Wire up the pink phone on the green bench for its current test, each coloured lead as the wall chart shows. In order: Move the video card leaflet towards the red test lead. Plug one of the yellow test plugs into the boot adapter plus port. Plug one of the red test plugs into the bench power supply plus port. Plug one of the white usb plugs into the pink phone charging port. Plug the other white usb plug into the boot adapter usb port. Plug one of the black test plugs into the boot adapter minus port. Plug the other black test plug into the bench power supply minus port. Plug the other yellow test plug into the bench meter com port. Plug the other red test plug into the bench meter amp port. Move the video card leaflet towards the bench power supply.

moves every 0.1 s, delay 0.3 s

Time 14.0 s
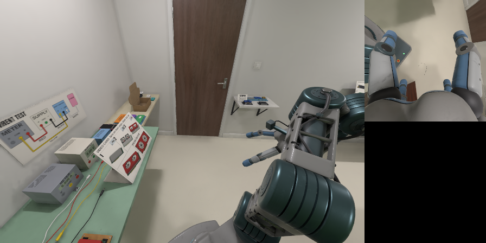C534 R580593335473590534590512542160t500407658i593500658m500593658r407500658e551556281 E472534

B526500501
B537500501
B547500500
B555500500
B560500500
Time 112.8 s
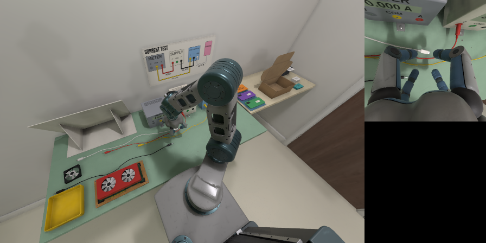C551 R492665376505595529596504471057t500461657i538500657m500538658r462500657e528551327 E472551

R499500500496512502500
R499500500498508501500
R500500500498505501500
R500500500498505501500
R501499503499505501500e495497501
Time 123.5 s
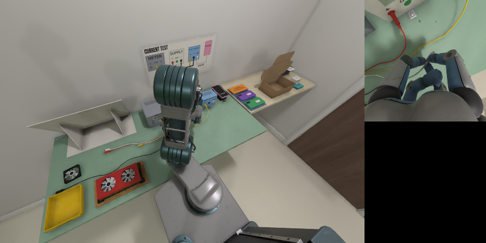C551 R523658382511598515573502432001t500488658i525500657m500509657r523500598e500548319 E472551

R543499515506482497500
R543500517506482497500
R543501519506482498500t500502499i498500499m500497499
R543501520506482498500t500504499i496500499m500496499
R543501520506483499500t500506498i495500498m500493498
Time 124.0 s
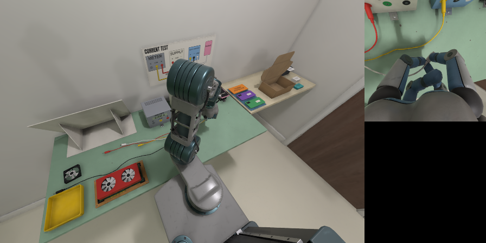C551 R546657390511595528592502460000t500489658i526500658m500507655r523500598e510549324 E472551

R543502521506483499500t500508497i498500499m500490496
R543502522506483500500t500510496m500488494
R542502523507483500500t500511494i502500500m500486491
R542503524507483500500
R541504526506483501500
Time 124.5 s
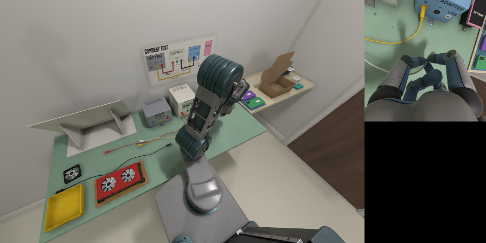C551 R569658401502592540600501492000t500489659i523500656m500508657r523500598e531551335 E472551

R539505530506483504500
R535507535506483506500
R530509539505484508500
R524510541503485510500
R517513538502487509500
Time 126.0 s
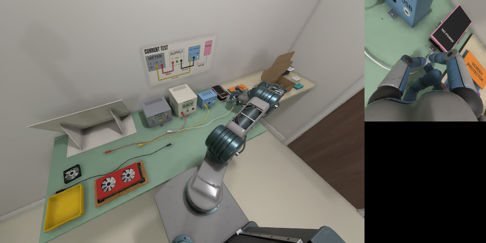C551 R600671439460580545586515549000t500490658i525500656m500508656r523500598e592595359 E472551

R491498508506503498500
R489499509506503498500
R493501508504503498500
R498503505
R498504504
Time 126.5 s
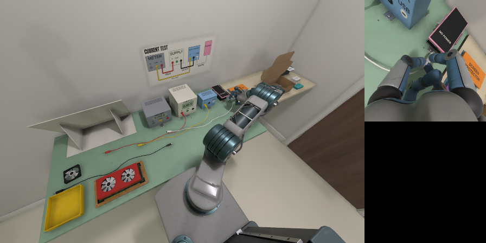C551 R598670441462578550587512548000t500490658i525500656m500508656r523500598e588592359 E472551

R500505503
R501505503
R500503504
R499502504t500499500i499500501m500499499
R497502505t500495502i497500501m500502500
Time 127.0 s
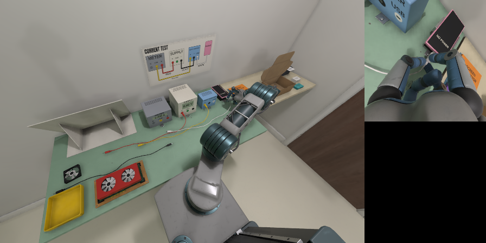C551 R596672444465577554588509546000t500490658i525500656m500508656r523500598e586591360 E472551

R496502505t500493503i495500501m500503501
R495501504t500495502i493500500m500503501
Rt500499500i492500499m500503501
Rt500504499i493500498m500501501
hold
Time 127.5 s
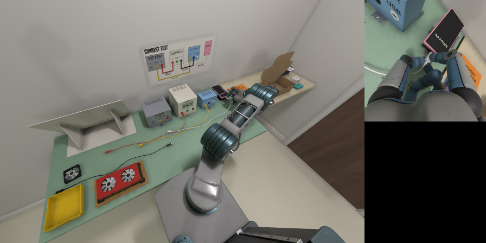C551 R596673446465577554589509546000t500488659i526500658m500506654r523500598e586593361 E472551

hold
hold
R496502503
R495501505
R494501506
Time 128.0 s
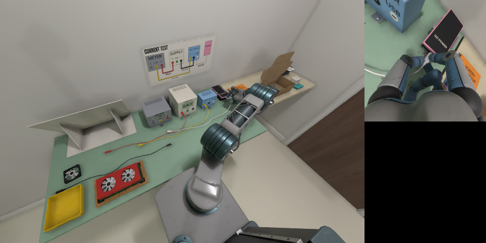C551 R596672446465576554589508545002t500487659i524500658m500508656r523500598e586592361 E472551

R495501505
R497501503
R501499501t500503497i506500499m500498499
Rt500505496
R500500500t500505496i507500499
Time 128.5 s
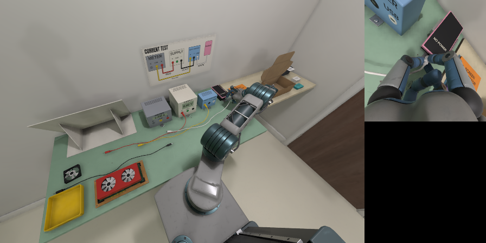C551 R595672448465577554588509546000t500489659i521500657m500508656r523500598e585593362 E472551

Rt500502499m500498499
Rt500500501i500500501
Ri498500501
Rt500500501
hold
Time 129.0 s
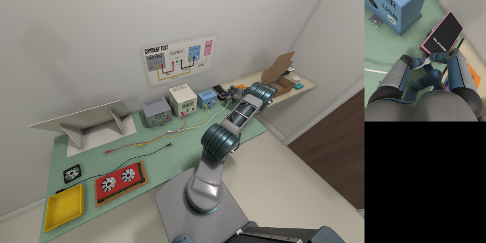C551 R595672448465577554588509546000t500491656i528500656m500507656r523500598e585593362 E472551

Ri506500500
hold
R499500500
hold
hold
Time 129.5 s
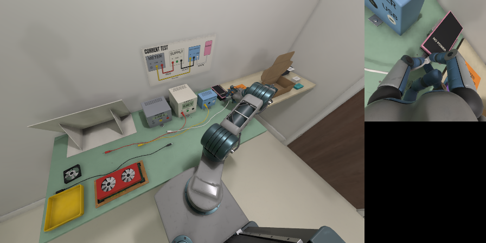C551 R595672448465577554588509546000t500490658i528500657m500507656r523500598e585593362 E472551

hold
hold
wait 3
R500500500503500499500
R500500500504500498500
R499500501503500498500
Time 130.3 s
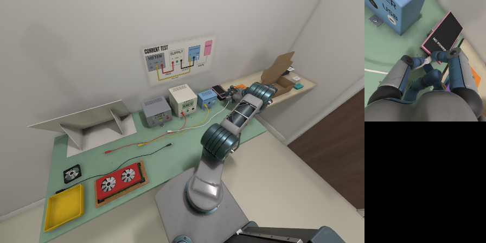C551 R595672448465577554588509546000t500490658i533500657m500507656r523500598e585593362 E472551

R498500503
R498500504
R498500504
R498500504m500497498
R498500504m500496498
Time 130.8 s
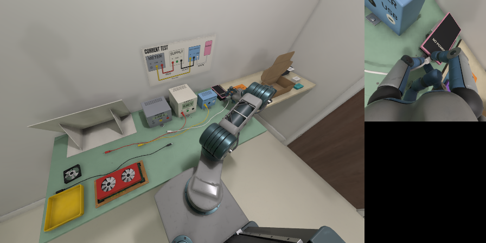C551 R595672449466575557589505546000t500490658i533500657m500507656r523500598e584592362 E472551

R498500504t500501499
R497500504m500498499
hold
hold
R498500502t500502499
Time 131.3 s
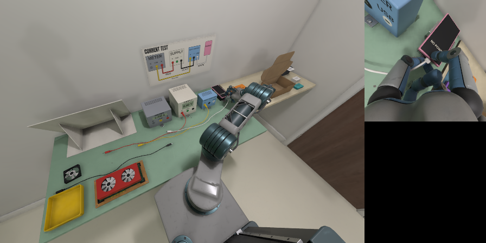C551 R594672451466575557589505546000t500490658i533500657m500506655r523500598e584593363 E472551

Rm500498499
Rm500497499
Rt500503499
R499500501m500496498
R499500500
Rt500501500m500499499
Rt500500499
Rt500500499
hold
R500500500t500501500
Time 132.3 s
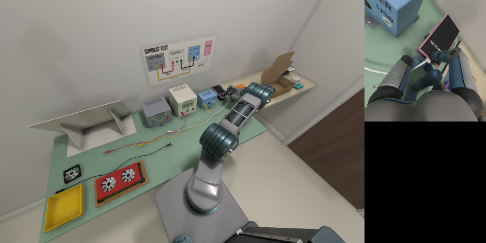C551 R594672451466575557589505546000t500490658i533500657m500506655r523500598e583593363 E472551

Rm500498499
Rm500497499
Rm500498500
Rm500499500
hold
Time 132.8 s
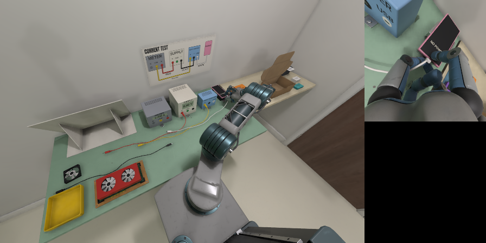C551 R594672451466575557589505546000t500490658i533500657m500506655r523500598e584593363 E472551

Rm500499499
hold
hold
hold
hold
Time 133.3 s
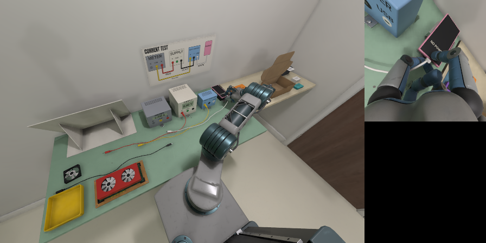C551 R594672451466575557589505546000t500490658i533500657m500506655r523500598e584593363 E472551

R499500501
Rm500498499
hold
Rm500497498
Rt500502499m500496498
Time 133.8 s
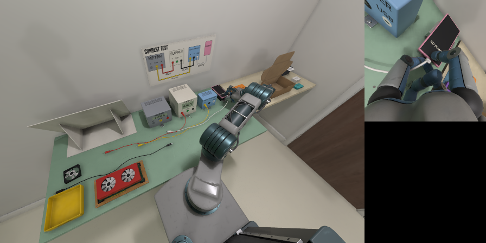C551 R594672451466575557589505546000t500490658i533500657m500506655r523500598e583593363 E472551

hold
Rm500498499
Rt500501500m500499500
hold
hold
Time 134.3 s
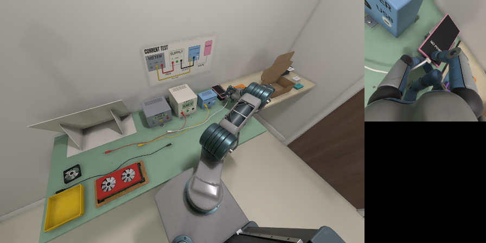C551 R594672451466575557589505546000t500490658i533500657m500506655r523500598e583593363 E472551

hold
Rm500498498
Rt500502499
Rm500497497
hold
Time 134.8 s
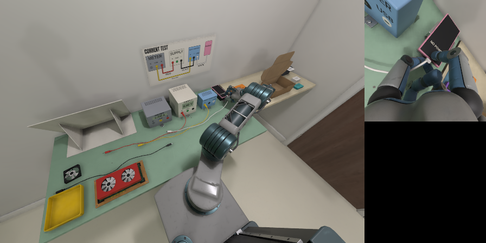C551 R594672451466575557589505546000t500490658i533500657m500506655r523500598e583593363 E472551

Rt500502499m500497498
Rt500501499m500498500
Rm500499500
Rt500501500m500499500
Rt500501500m500498500
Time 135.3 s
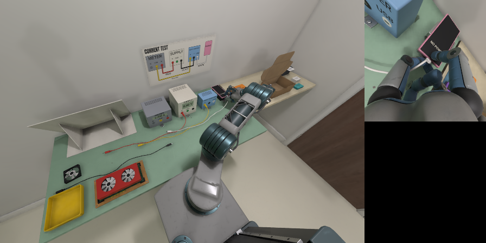C551 R594672451466575557589505546000t500490658i533500657m500506654r523500598e583593363 E472551

hold
Rm500497500
Rm500497499
hold
Rm500497497
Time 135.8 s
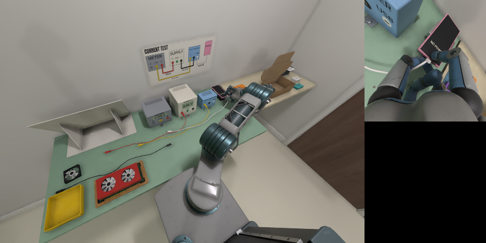C551 R594672451466575557589505546000t500489658i533500657m500506655r523500598e583593363 E472551

hold
Rm500499498
Rm500500499
hold
Rm500499500
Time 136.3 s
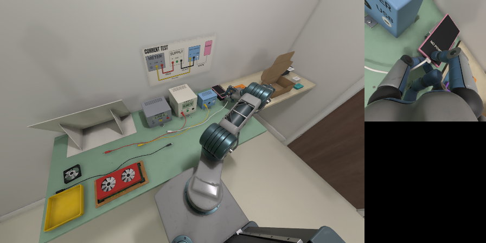C551 R594672451466575557589505546000t500489658i533500657m500505655r523500598e583593363 E472551

Rm500498500
Rt500502499m500497501
hold
Rt500501499m500496499
Rm500497498
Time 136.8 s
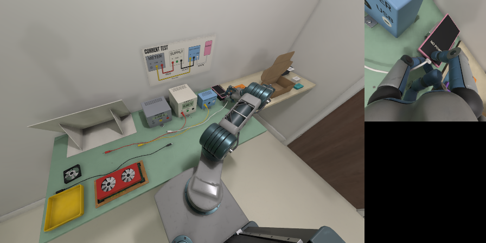C551 R594672451466575557589505546000t500490658i533500657m500506655r523500598e583593363 E472551

Rm500499498
Rm500500498
Rm500501498
hold
hold
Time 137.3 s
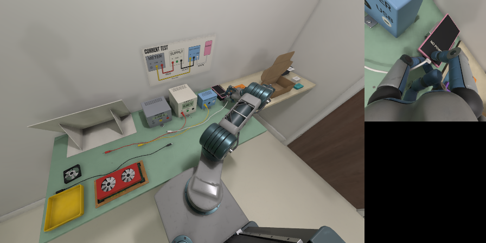C551 R594672451466575557589505546000t500489658i533500657m500505655r523500598e583593363 E472551

Rt500501500m500499500
Rm500497500
R500500499m500495500
R502500495m500493499
R505500491m500496499
